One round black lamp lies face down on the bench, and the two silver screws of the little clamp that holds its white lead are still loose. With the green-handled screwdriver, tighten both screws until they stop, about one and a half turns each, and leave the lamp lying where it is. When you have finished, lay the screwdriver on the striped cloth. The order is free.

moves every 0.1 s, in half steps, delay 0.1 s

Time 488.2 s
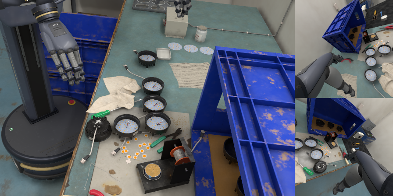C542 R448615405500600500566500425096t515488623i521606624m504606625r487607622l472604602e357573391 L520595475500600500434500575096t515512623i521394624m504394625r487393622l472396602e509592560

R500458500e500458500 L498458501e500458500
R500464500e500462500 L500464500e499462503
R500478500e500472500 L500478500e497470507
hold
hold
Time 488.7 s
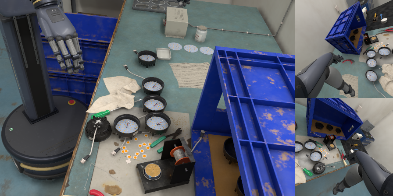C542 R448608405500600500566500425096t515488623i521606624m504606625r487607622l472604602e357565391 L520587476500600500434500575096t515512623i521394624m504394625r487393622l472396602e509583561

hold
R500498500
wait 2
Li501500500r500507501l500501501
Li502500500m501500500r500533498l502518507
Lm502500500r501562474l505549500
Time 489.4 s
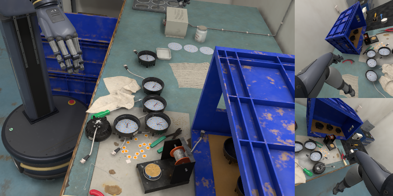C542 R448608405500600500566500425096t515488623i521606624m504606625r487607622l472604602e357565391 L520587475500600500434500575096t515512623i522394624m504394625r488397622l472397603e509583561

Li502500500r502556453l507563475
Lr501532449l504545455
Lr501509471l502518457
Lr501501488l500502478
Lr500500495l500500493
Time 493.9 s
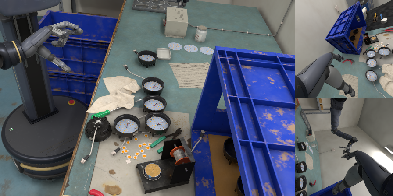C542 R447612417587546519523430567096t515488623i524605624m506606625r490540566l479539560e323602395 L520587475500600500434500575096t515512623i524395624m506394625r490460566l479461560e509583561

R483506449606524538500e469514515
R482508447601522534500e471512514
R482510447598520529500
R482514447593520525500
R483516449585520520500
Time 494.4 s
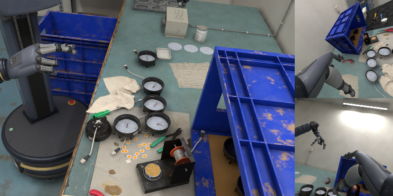C542 R442614403577540549558424470096t515488623i524605624m506606625r490540566l479539560e314605400 L520588475500600500434500575096t515512623i524395624m506394625r490460566l479461560e509583561

R481516450579518518500e477508513
R482518454572516515500
R481518457564516510500
R483518463556514509500
R485516469550512508500
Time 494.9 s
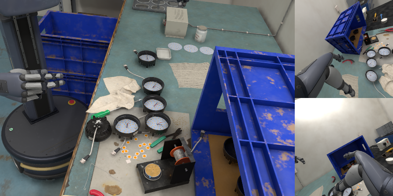C542 R437617391582514556557471424096t515488623i524605624m506606625r490540566l479539560e309606402 L520587475500600500434500575096t515512623i524395624m506394625r490460566l479461560e509583561

R487514473542510506500
R488512479531508504500
R492510484521506503500
R496506491514504503500
R498502497
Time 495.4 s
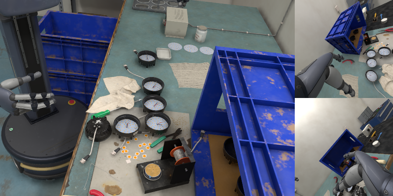C542 R434620385586501552552498414096t515488623i524605624m506606625r490540566l479539560e307605403 L520587475500600500434500575096t515512623i524395624m506394625r490460566l479461560e509583561

R500498500502500499500
hold
hold
R505500504t500501500i500499500m500499500 L496504498t500499500i500501500m500501500
R531500522t500509501i500488501m500491500 L482520483t500491501i500512501m500509500
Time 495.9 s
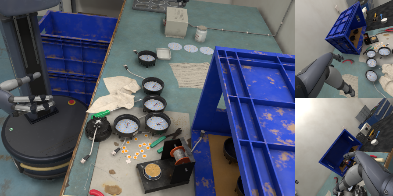C542 R434620385586500552552500414096t515488623i524605624m506606625r490540566l479539560e307606403 L520588475500600500434500575096t515512623i524395624m506394625r490460566l479461560e509583561

R557500536t500512501i500485501m500488500 L464542464500502500500t500489501i500515501m500512500
R546502527t500515501i500486500m500488500 L451560448500504500500t500485501i500514500m500512500
R518502510t500512500i500489500m500488500 L443572442t500488500i500512500m500512500
Rt500512500i500488500m500488500 L436574439500504500500t500488500i500512500m500512500
Rt500514500i500487500m500488500 L434572440t500486500i500513500m500512500
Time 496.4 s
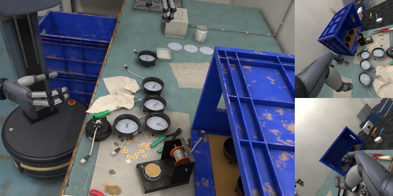C542 R443621390586500552552500414065t515507624i524584625m506588625r490540566l479539560e312613403 L507603462500600500436500577065t515494624i524416625m506412625r490460566l479461560e509590552

Rt500513500i500488500m500488500 L437574441500504500500t500487500i500506500m500512500
Rt500511500i500495500m500488500 L439576440i500505500m500510500
Rt500502500i500496500m500495500 L440576439500504500500t500498500i500503500m500505500
Rt500502500i500498500m500495500 L439574440t500502500i500501500m501500500
Rm500499500 L440574441497502499500t500495499i500503499m500503499r500500499l500499499e480540444
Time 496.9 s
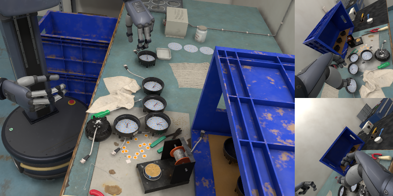C542 R443621390586500552552500414040t515519624i524573625m506575625r490540566l479539560e312613403 L491623446500600501439499579043t515483624i524425625m506424625r490460566l479461560e507602536

Rt501509498i499495499m500494498r500500498l500500498 L440576441497504499500t500498500i500501500m500502500r501500500e476540446
Rt500502500i500499500m500499500r500500499l501500500 L441580443500504500500t500495500i500503500m500503500r500500499e474540445
Rt500509498i500495499m500495499r500500498l500500499 L445582445t500501500i500499500m500499500r500500501e469542446
Rt499497501i500502501m500502501r500500501l500500501 L447586449500502500500t500501500m500499500e466546455
L453592454i500499500e464546464
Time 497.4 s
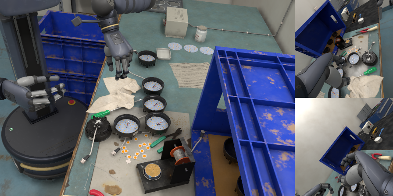C542 R443621390586500552552500414028t515526623i524569625m506570625r490540565l479539559e312613403 L475645431500600501441499581039t515480624i524426625m506426625r490460566l479461559e499613521

L466600467497502499500e468544480
L480602480
L490588492500502500500
L497564499
L501534502
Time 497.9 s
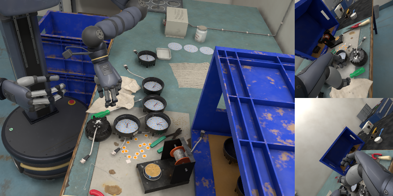C542 R443620390586500552552500414035t514522624i523572626m506572625r490540566l478539560e312613403 L470669426500600501442500581040t515480624i524426625m506426625r490460566l479460559e492623519

hold
hold
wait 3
L500504500
L500508500
L498512501500502500500
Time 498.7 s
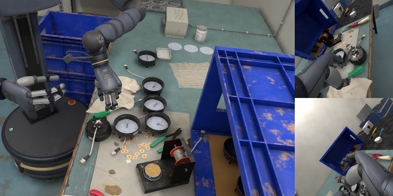C542 R443620390586500552552500414035t514522624i523572626m506572625r490540566l478539560e312613403 L470671426500600500442500581040t515480624i524426625m506426625r490460566l479460559e491624520

L498512501
L500512500
L500510500500502500500
L498512501
L498512501498502501500
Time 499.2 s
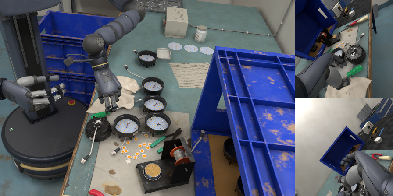C542 R443620390586500552552500414035t514522624i523572626m506572625r490540566l478539560e312613403 L470674426500600500443500582040t515480624i524426625m506426625r490460566l479460559e491625520

L500512500
L501512502500502500500
L501512502
L500510500
L500510500
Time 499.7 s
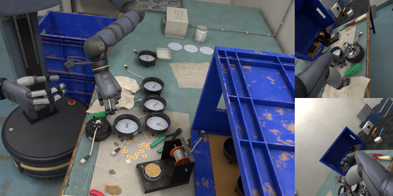C542 R443620390586500552552500414035t514522624i523572626m506572625r490540566l478539560e312613403 L470677426500600500445500583040t515480624i524426625m506426625r490460566l479460559e490626521

L498510501
L500512500
L500512500500502500500
L500510500
L500510500
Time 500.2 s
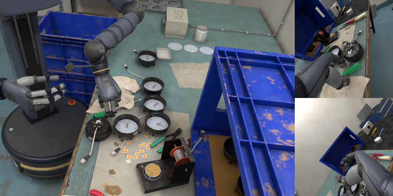C542 R443620390586500552552500414035t514522624i523572626m506572625r490540566l478539560e312613403 L470680426500600500445500584040t515480624i524426625m506426625r490460566l479460559e490627521

L500512500e502498499
L498512501
L500510500
L498510501
L500500500500500500500
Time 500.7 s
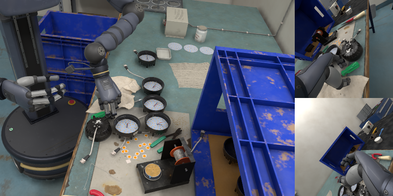C542 R443620390586500552552500414035t514522624i523572626m506572625r490540566l478539560e312613403 L470682426500600500445500584039t515480624i524427625m506426625r490460566l479460559e490627521

hold
L500500500
hold
hold
hold
Lt500499500i500501500m500501500
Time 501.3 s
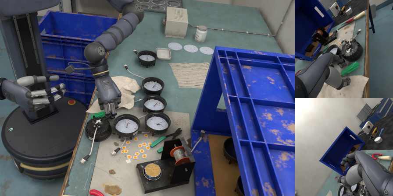C542 R443620390586500552552500414035t514522624i523572626m506572625r490540566l478539560e312613403 L470682426500600499445501584039t515480624i524426625m506426625r490460566l479460559e490627521

Lt500495500i500504500m500505500
hold
L501498502i500504500m500504500
Lt500496500i500504500m500505500
L500498500i500504500
Lt500497500i500504500m500504500
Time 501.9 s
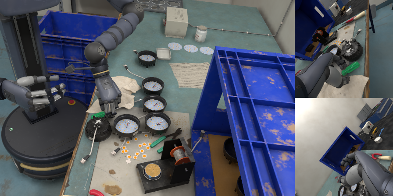C542 R443620390586500552552500414035t514522624i523572626m506572625r490540566l478539560e312613403 L470682426500600500445500584026t515474624i524432625m506433625r490460566l479460559e490627521

Lt500496500i500504500m500505500
L500500500i500504500
Lt500496500i500504500m500505500
Lt500496500i500504500m500505500
Lt500496500i500505500m500505500
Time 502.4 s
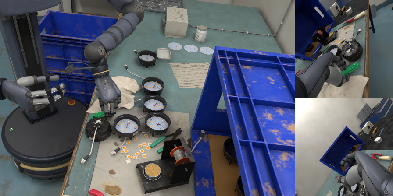C542 R443620390586500552552500414035t514522624i523572626m506572625r490540566l478539560e312613403 L470682426500600500445500584016t515469624i524438625m506439625r490460566l479460559e490627521

Lt500501500i500505500m500505500
Lt500495498i499502499m500502498r500500499
Lt501486496i499505498m500505497r500500497l500500498
Lt502477492i498507497m500507496
Li499508497r500500497l501500497
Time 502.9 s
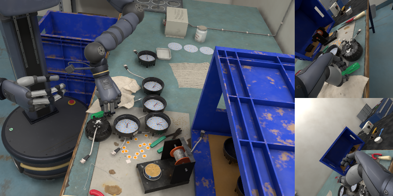C542 R443620390586500552552500414035t514522624i523572626m506572625r490540566l478539560e312613403 L470682426500600500445500584013t515468624i524440625m506441625r490460565l479460558e490627521

Lt502479493i498510497m499510496r500500497
Lt502480493r500500497l501499498
Lr500500497l500500498
Lr500500497l500500498
hold
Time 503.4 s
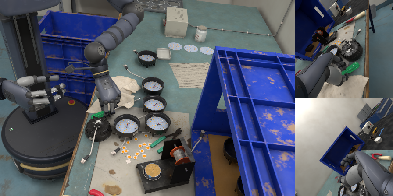C542 R443620390586500552552500414035t514522624i523572626m506572625r490540566l478539560e312613403 L470682426500600500445500584012t515467624i523439626m506441625r490460561l479460555e490627521

Li499511496r500499497l500499498
hold
R497500499 L497488499497500507500
R493502497 L496472498491500515500r500499498l500499498
R492504496 L494456494484500523500
R491504494 L489448491480500528500
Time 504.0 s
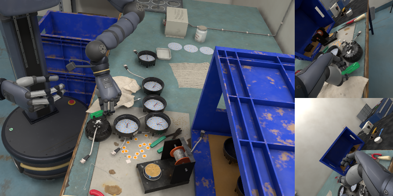C542 R442621389586500552552500414035t514522624i523572626m506572625r490540566l478539560e312612404 L469679426495600497445500584012t515467624i524440625m506441625r490459557l478459552e491626523

R492504496 L483446485479500530500r499498499
R496506498 L483448482480500532500
R504506502 L483450482480500532500
R512504507 L487452484480500532500e508496519
R514500507 L490454485479500530500e508496519
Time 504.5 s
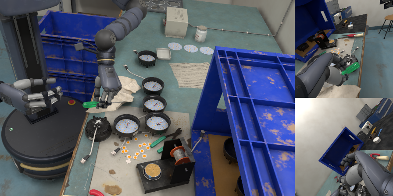C542 R441622389586500552552500414035t515522624i523572626m506572625r490540566l478539560e312612404 L464664421466591477445500584012t515467624i524440625m506441625r490457556l478458551e493626530

R513500508 L493452486479500530500e505498518
R513500508 L493448486479500530500e504498517
R511500509 L496442483479500533500e504498514
R512500507 L502434477479496530500e503498505
R512500507 L510428472479492530500e501498497
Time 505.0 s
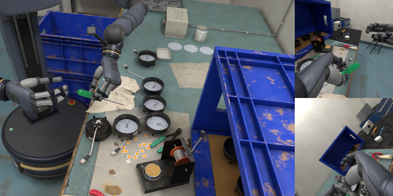C542 R444622391586500552552500414035t515522624i523572626m506572625r490540566l478539560e314615404 L461651416444574463445500584012t515467624i524440625m506441625r490457556l478458551e494625533

R513500508 L517422465480488528500e498500489
R513500508 L525424462479482523500e492508484
R513500508 L522438469479476519500e482522488
R512500507 L515458478481472515500
R513500508 L508476490482470512500
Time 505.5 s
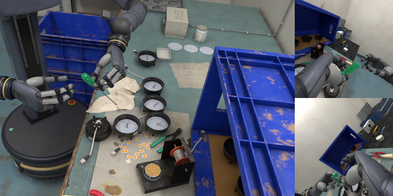C542 R448622393586500552552500414035t514521624i523572626m506572625r490540566l478539560e317618405 L466631407436551443434502575012t515467624i524440625m506441625r490457556l478458551e493627531

R512500507 L505486497481470510500
R512500507 L501494502482468509500
R513500508 L499496503482468509500t501481493
R511500509 L499498503481468508500
R510500508 L498502504481468508500
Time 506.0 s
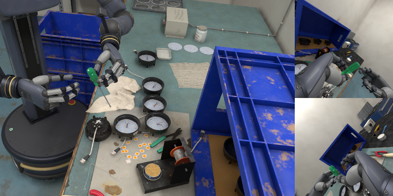C542 R451622395586500552552500414035t514521624i523572626m506572625r490540566l478539560e320621405 L468626405451534420416505553012t515467624i524440625m506441625r490457556l478458551e477643531

R513498508 L499504506481468508500e400550497
R513498508 L497504507481468508500e408538496
R513500508 L499504506483468507500e409532493
R513500508 L496504505483468507500e407526489
R512498507 L496504505481468508500e405518486
